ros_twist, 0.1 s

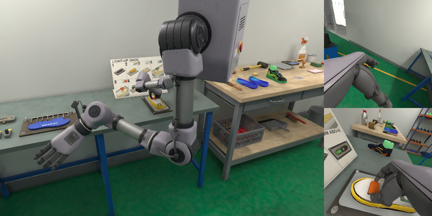R 483 -491 896, 26 -25 -93, -78 -63 -5, 19, tips 15 22 124, 22 69 126, 5 44 71, -11 40 63, -27 38 57. L 452 395 1065, 72 2 -69, 7 -100 4, 96, tips 15 12 123, 26 -105 124, 5 -106 125, -16 -106 122, -40 -102 103. Base. Camera -172 797 1571, 37 -80 -47, -90 -43 1

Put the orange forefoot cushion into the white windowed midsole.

right_twist: {linear: {x: 0.000, y: 0.000, z: 0.000}, angular: {x: -0.01, y: -0.08, z: 0.00}}
right_gripper: {position: 0.004}
right_thumb: {thumb_x: 0.000, thumb_y: 0.000, thumb_z: 0.000}
right_index: {index_x: 0.000, index_y: 0.000, index_z: 0.000}
right_middle: {middle_x: 0.000, middle_y: 0.000, middle_z: 0.000}
right_ring: {ring_x: 0.000, ring_y: 0.000, ring_z: 0.000}
right_little: {little_x: 0.000, little_y: 0.000, little_z: 0.000}
left_twist: {linear: {x: 0.000, y: 0.000, z: 0.000}, angular: {x: 0.00, y: 0.00, z: 0.00}}
left_gripper: {position: 0.096}
left_thumb: {thumb_x: 0.000, thumb_y: 0.000, thumb_z: 0.000}
left_index: {index_x: 0.000, index_y: 0.000, index_z: 0.000}
left_middle: {middle_x: 0.000, middle_y: 0.000, middle_z: 0.000}
left_ring: {ring_x: 0.000, ring_y: 0.000, ring_z: 0.000}
left_little: {little_x: 0.000, little_y: 0.000, little_z: 0.000}
cmd_vel: {linear: {x: 0.000, y: 0.000}, angular: {z: 0.00}}
